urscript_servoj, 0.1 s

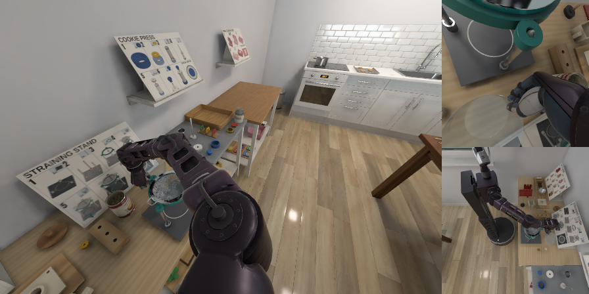R joints 70 51 -92 48 -85 70 71, 511 -445 881, 14 -54 -83, -21 80 -56, 1, tips 13 31 104, 19 44 105, 5 45 105, -8 34 49, -18 33 45. Torso joints 741. Base. Head -77 40. Camera 70 -87 1472, 17 -74 -65, -98 -22 0
servoj([1.2274, 0.8846, -1.6067, 0.8420, -1.4758, 1.2155, 1.2442])
rq_move(251)
set_thumb([0.013, 0.031, 0.104])
set_index([0.019, 0.044, 0.105])
set_middle([0.005, 0.045, 0.105])
set_ring([-0.008, 0.034, 0.049])
set_little([-0.018, 0.033, 0.045])
set_torso([0.741])
set_base([0.000, 0.000, 0.0000])
set_head([-1.3491, 0.7006])

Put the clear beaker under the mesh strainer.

servoj([1.2611, 0.8673, -1.5826, 0.6657, -1.4467, 1.2884, 1.0203])
rq_move(255)
set_thumb([0.013, 0.038, 0.102])
set_index([0.020, 0.041, 0.104])
set_middle([0.005, 0.041, 0.104])
set_little([-0.018, 0.033, 0.044])
set_base([0.000, 0.000, -0.0003])
